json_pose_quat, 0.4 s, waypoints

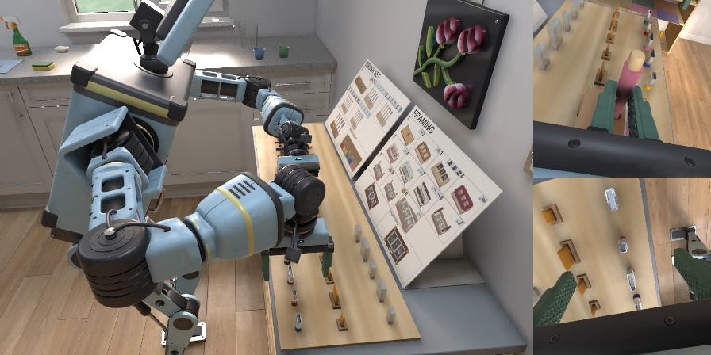R 411 -438 958, 0 1 -100, -100 1 0, 110. L 469 -166 944, -1 -91 -41, -100 1 0, 15. Base. Camera 318 -989 1559, 6 83 -55, 100 -9 -2
{"right": {"position": [0.411, -0.438, 0.958], "rotation": [0.003, -0.703, 0.711, 0.006], "gripper": 0.110}, "left": {"position": [0.469, -0.166, 0.944], "rotation": [0.385, 0.591, -0.598, 0.381], "gripper": 0.015}, "base": [0.000, 0.000, 0.000]}

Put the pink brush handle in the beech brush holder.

{"left": {"gripper": 0.036}, "base": [-0.001, 0.000, 0.000]}
